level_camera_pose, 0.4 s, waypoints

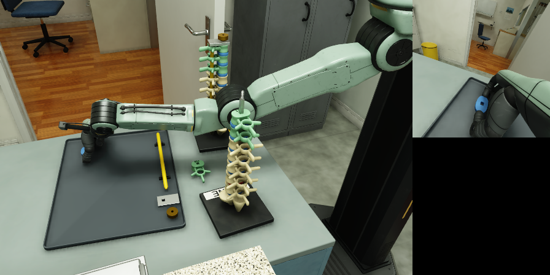R -384 683 819, -33 94 -7, -24 -1 97, 22, tips 22 27 128, 22 85 130, 8 52 87, -13 49 77. Base. Camera 686, 0 60 80, 100 0 0
R404671455467594493476499597022t500500500i500500500m500500500r500500500 B500500500

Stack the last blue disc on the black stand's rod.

R404667455467594493476499597019t500502500i501496499m500500494r500501495
